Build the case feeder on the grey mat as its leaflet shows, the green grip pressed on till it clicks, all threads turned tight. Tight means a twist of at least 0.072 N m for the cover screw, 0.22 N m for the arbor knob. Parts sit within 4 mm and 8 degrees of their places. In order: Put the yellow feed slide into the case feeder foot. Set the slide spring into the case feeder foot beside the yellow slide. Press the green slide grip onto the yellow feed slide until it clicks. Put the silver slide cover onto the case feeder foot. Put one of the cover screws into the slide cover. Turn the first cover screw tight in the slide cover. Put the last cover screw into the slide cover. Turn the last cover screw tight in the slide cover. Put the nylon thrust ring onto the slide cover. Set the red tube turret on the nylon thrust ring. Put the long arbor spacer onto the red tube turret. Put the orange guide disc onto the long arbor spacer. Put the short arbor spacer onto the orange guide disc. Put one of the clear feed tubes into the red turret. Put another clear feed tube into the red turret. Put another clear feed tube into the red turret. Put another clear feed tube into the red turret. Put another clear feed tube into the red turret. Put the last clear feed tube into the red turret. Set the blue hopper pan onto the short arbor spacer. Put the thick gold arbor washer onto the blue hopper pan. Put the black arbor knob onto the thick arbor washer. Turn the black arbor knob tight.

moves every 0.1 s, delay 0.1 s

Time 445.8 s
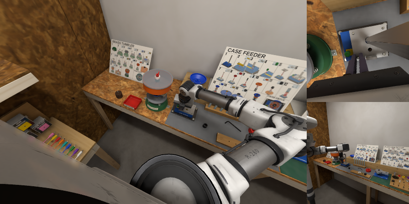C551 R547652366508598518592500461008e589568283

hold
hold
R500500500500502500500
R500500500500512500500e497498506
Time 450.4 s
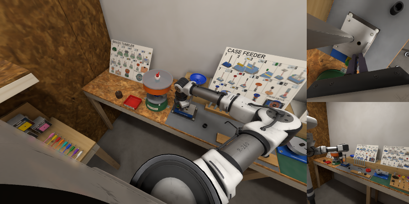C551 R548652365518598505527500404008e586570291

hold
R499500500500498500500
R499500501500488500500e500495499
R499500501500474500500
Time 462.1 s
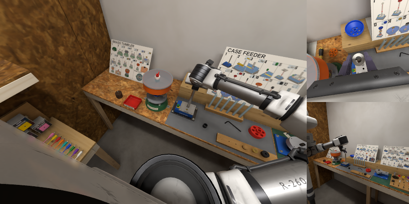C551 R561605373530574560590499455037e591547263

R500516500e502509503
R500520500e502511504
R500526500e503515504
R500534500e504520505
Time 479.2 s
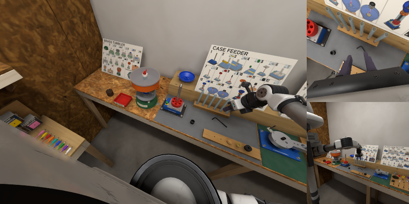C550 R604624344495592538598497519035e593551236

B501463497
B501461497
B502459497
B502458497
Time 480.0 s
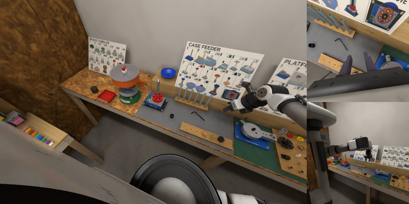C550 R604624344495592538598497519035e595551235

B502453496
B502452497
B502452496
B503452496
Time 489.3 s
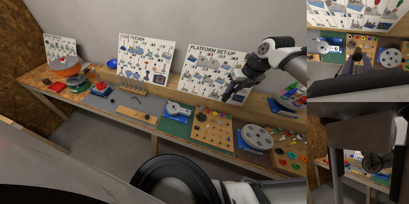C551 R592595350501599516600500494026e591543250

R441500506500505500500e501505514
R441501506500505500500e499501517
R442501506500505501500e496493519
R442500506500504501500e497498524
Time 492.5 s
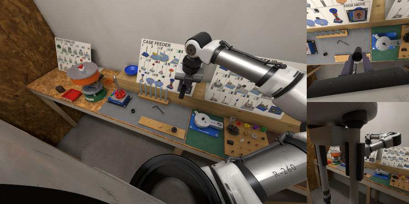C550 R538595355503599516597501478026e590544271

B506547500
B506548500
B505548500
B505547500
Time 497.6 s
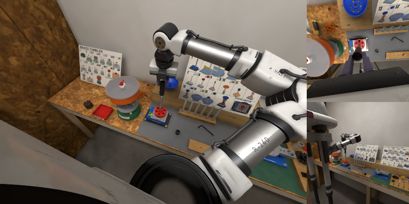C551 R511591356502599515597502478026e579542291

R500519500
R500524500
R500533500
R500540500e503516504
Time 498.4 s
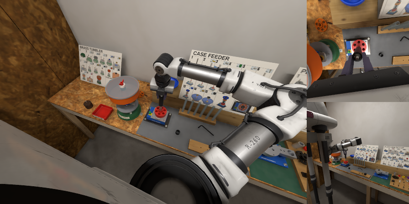C551 R511618356502599515597501478026e582553294

R500521500
R500514500
R500507500
hold
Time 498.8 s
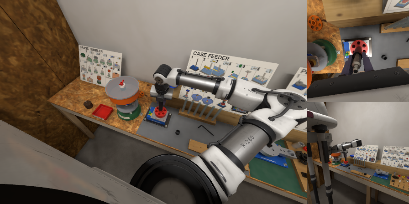C551 R511625356502599515597502478026e582557295

hold
R500500500
R500500500500500500511
hold
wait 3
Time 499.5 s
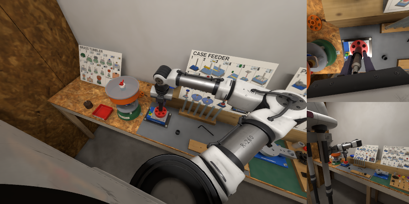C551 R511626356502599516597502478037e582557295

hold
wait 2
R500490500
R500478500
R500470500e498484496
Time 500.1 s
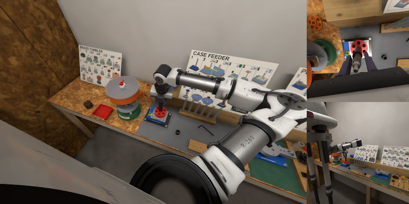C551 R511622356502599516597502478037e582555294

R500468500e497481496
R500467500
R500467500
R500471500
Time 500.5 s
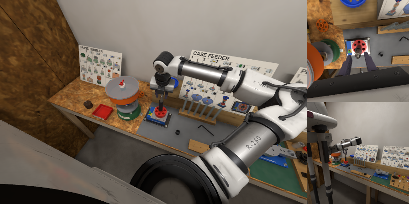C551 R511608356502599516597502478037e581549292

R500476500
R500486500
R500495500
hold
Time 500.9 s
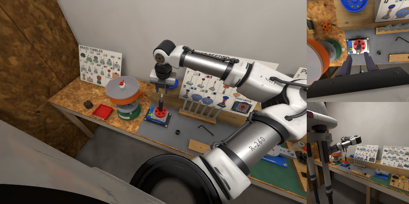C551 R511602356502599516597502478037e581546292

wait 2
Re499495499
Re496482495
Re491468491
Re488462489
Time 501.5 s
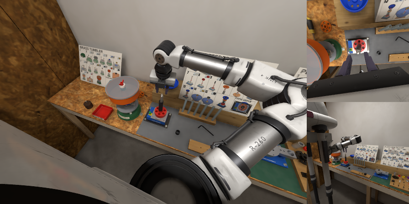C551 R511602356502599515597502478037e580543291

Re485462489
Re483464490
Re485470491
hold
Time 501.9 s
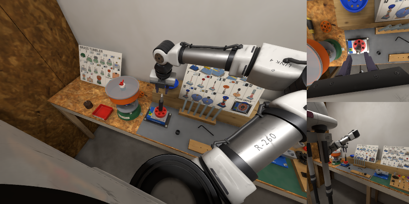C551 R511602356502599516597501477037e573525286

Re496493498
hold
hold
hold
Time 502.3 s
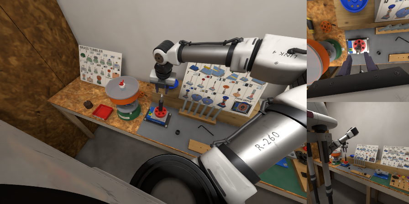C551 R511602356502599516597502477037e572523285

R495496513500503500500e500512515
R489493527499507501500e498525531
R483490541498512501500e492533545
R481488548498515501500e485538552
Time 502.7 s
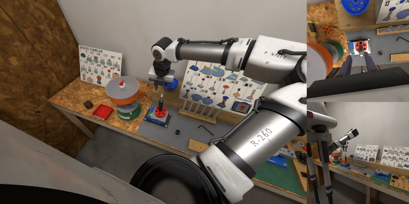C550 R508600363502599514596502471037e570531296

R477489551499519502500e477540554
R474493551498522502500e467532551
R471496550498525502500
R468498549498527502500
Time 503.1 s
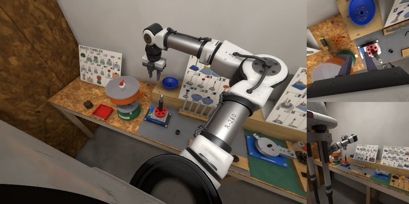C551 R498596384503599510584503446037e557544317

R466499548498529502500
R466501547498529502500
R467510545498529503500e440511528
R470522539498527503500
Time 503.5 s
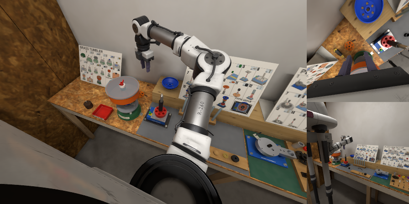C551 R485596404503600504556502417037e533548331

R477537526499521502500
R485550512500514501500
R491557504501510500500e499527505
R493558500500508501500e501525504
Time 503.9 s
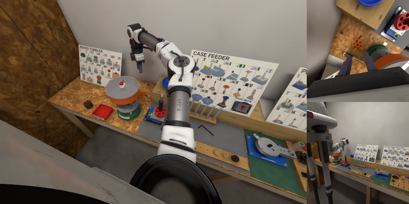C551 R476613412501600501531500405037e523558336

R492558499500508501500e499527504
R492558499500507501500e497527503
R493557499500507501500
R495553499500506501500
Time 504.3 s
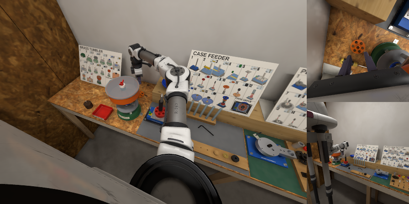C551 R473637412500600500520500402037e522570337

R496543499500504500500
R498531500500502500500
R499516500
R500506500
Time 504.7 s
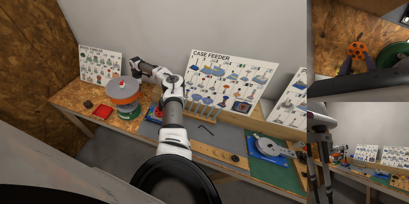C551 R472652412500600499515499401037e520577338

hold
hold
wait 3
R500507501
R501515502
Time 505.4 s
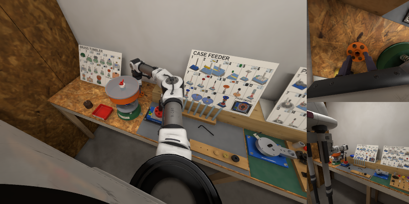C551 R472653412500600500515500401037e520578338

R501519502e493508501
R501517502
R500513501500500500500
R499511500
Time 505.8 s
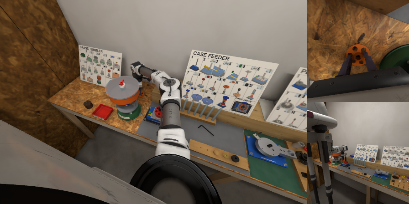C551 R472661413500600500515500401037e517582338

hold
R500502500
hold
R500500500500500500494
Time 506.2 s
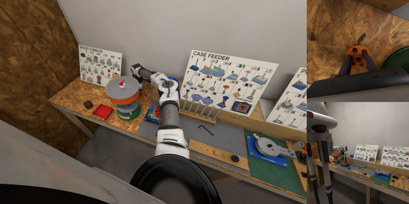C551 R472663413500600499515499401037e517583338

R500500500
hold
hold
R500500500500500500494
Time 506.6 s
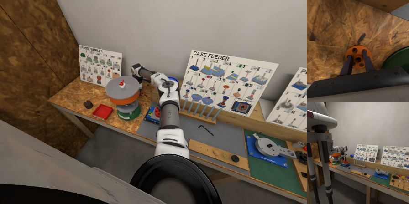C551 R472663413500600499515499401031e517583338

hold
R500500500500500500494
hold
R500500500500500500494
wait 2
R500488500
R501476500
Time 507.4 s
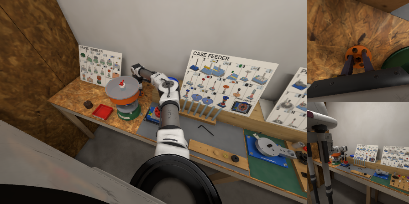C551 R472663412500600499515499401027e517583338

R504467498
R508465495500498500500e518479498
R517460492500495500500
R524457488499493500500e531470493
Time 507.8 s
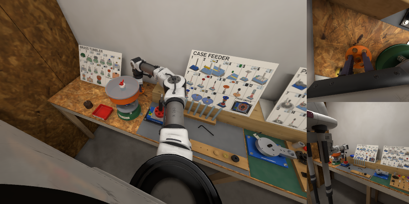C551 R476647411500600500518500402027e525574337

R527455486499493500500
R527456484499492500500
R526458479499488500500
R526461474500484500500
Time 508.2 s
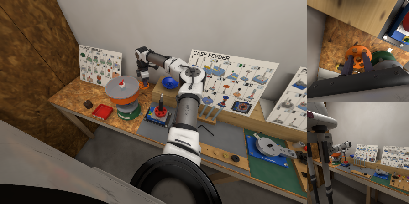C551 R486629404500600500531500405027e539562332

R525464468500480500500e539477478
R524466464499477500500e537478476
R522468462499475500500e535479474
R522470462499475500500e533482472
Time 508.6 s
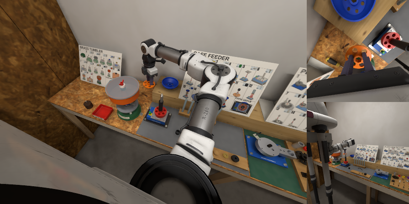C551 R496615390500600500558500419027e555554322

R522470461499475500500e532484470
R522470463499476500500e529487471
R518475469499480500500e523490475
R513482478499485500500e515493482
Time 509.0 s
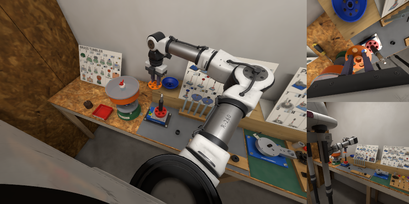C551 R504604376500600500580500440027e565549313

R506491488499492500500
hold
hold
hold
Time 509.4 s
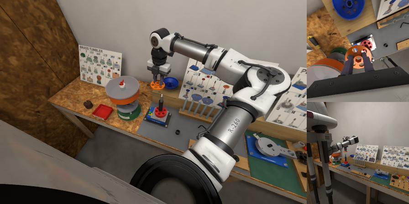C551 R506601372500600499585500448027e569546308

hold
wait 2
R504500490
R509501480
R513500473
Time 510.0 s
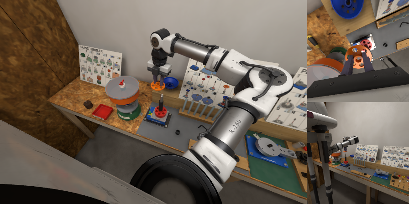C551 R507601369500600500585500448027e570546307

R513501473
R509505479
R506509486
R503512494e505503495
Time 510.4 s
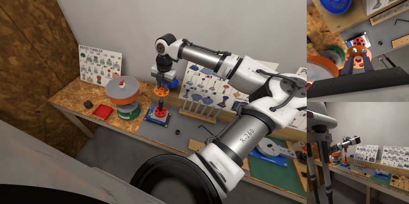C550 R512602360500600500585500448027e577547299

R501514498e502503499
R499514500e501504501
R499515500
R500516500
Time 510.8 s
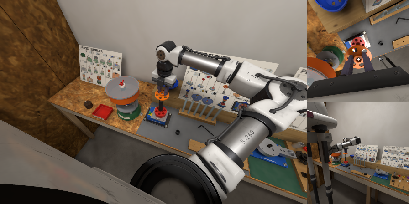C551 R512608359500600499585500448027e578549298

R500519500
R500520500
R500521500
R500517500
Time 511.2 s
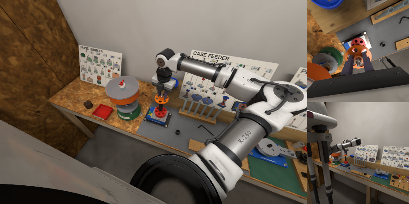C551 R512617359500600499585500448027e579554299

R500513500
R500507500e500500500
hold
hold
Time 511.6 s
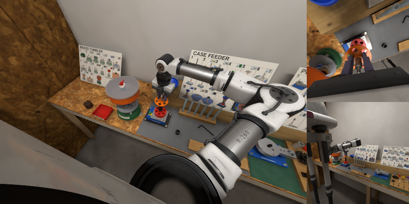C550 R512620359500600499585500448027e579555299

R500501501500499500511
hold
R500501500
hold
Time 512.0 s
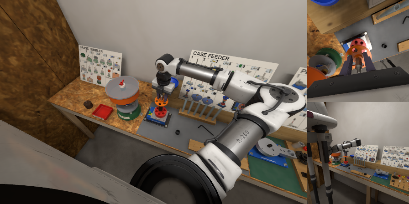C550 R512620359500600499586500449038e579555299

hold
hold
R500489500
R500477500
R500468500
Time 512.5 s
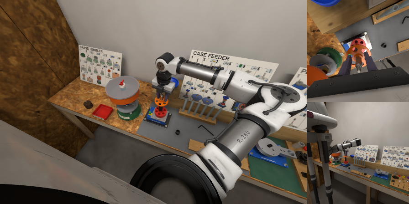C551 R512617359500600500586500449038e579554299

R501467500e498484496
R507468499e500483492
R515471496500498500500
R530481491500495500500
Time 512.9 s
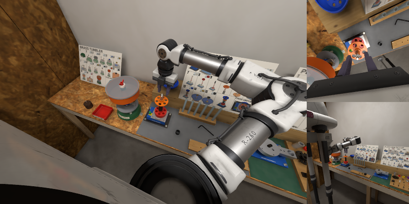C551 R515603358500600500586500449038e579547295

R541494486500493500500
R536516481500494500500e521513467
R523534477500496500500e518516471
R514546476499497500500e515521477
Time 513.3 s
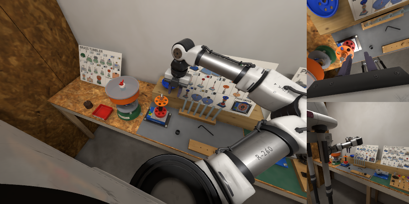C550 R528607351500600500590500456038e587552282

R510548476500497500500e513523479
R509548476500498500500e511523480
R509548476500498500500e510521479
R509548476500498500500
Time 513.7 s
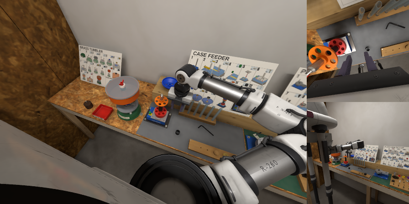C551 R533628341500600500591500460038e592561274

R509548476500498500500
R508547476500498500500
R508545477500498499500
R507537481e504514484
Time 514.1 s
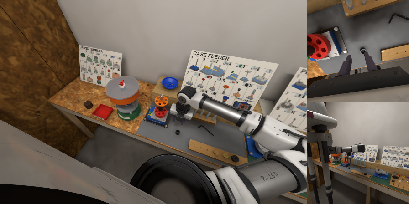C551 R536647331500600500593500462038e595571265

R505527486500499500500
R503514493
R501505498
hold
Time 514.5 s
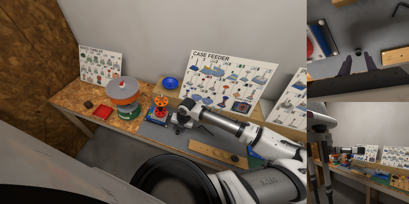C551 R537655327500600500593500463038e595574262

R500500500
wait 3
R501511499
R501521499
R501523499
R500517500
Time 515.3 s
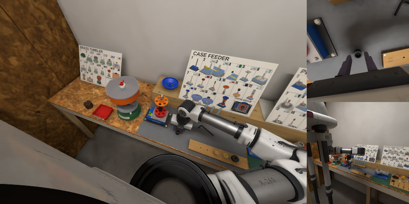C551 R538659327500600500593500463038e595577262

R500509500
hold
hold
R500500500500499500494
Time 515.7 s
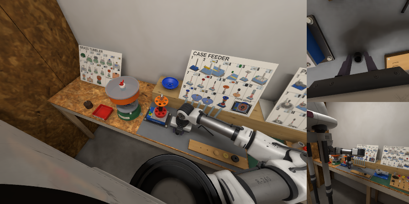C551 R538663327500600500593500463038e595580262

hold
R500500500500500500500
hold
R500500500500500500494
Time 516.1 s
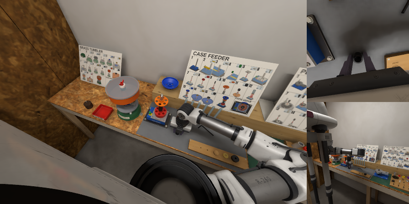C551 R538663327500600500593500464032e595580262

hold
R500500500500500500494
hold
R500500500500500500494
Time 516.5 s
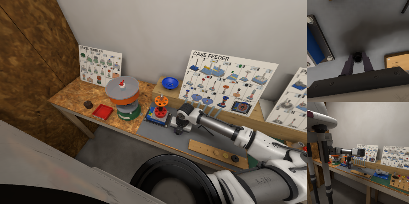C551 R538663327500600500593500464026e595580262

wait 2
R499489500
R499476501e501486499
R496466506e500480505
R493462511
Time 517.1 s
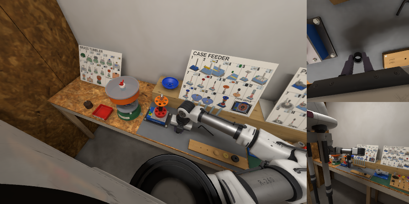C551 R537657327500600500593500464026e595577262

R490458517
R488455520e496478519
R486453521e494476522
R486453521e492476523
